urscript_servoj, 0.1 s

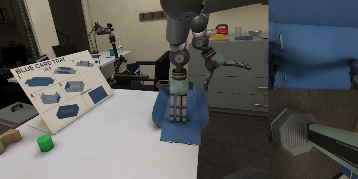R joints 99 28 -121 121 -69 28 -11, 269 -157 825, -57 -8 -82, -81 -11 57, 126, tips 0 -103 125, 23 103 128, 0 102 129, -23 100 130. L joints 88 21 -111 103 -69 -6 -93, 457 77 757, 0 0 -100, 11 -99 0, 126, tips 0 75 145, 23 -74 147, 0 -73 146, -23 -74 147. Torso joints 678. Base. Camera 345 723 1127, 41 -83 -37, -91 -41 -9
servoj([1.7221, 0.4941, -2.1174, 2.1051, -1.2031, 0.4855, -0.1857]) # right
rq_move(0) # right
set_thumb([0.000, -0.103, 0.125]) # right
set_index([0.023, 0.103, 0.128]) # right
set_middle([0.000, 0.102, 0.129]) # right
set_ring([-0.023, 0.100, 0.130]) # right
servoj([1.5345, 0.3710, -1.9334, 1.7917, -1.2117, -0.1093, -1.6201]) # left
rq_move(0) # left
set_thumb([0.000, 0.075, 0.145]) # left
set_index([0.023, -0.074, 0.147]) # left
set_middle([0.000, -0.073, 0.146]) # left
set_ring([-0.023, -0.074, 0.147]) # left
set_torso([0.678])
set_base([0.000, 0.000, 0.0000])

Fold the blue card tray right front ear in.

servoj([1.7197, 0.4340, -2.1589, 1.9498, -1.2074, 0.5328, -0.2948]) # right
set_ring([-0.023, 0.102, 0.129]) # right
servoj([1.5206, 0.3673, -1.9420, 1.7781, -1.2015, -0.1177, -1.6227]) # left
rq_move(21) # left
set_thumb([0.000, 0.070, 0.147]) # left
set_index([0.023, -0.069, 0.148]) # left
set_middle([0.000, -0.069, 0.148]) # left
set_ring([-0.023, -0.072, 0.147]) # left
set_torso([0.679])
set_base([0.000, 0.000, -0.0004])
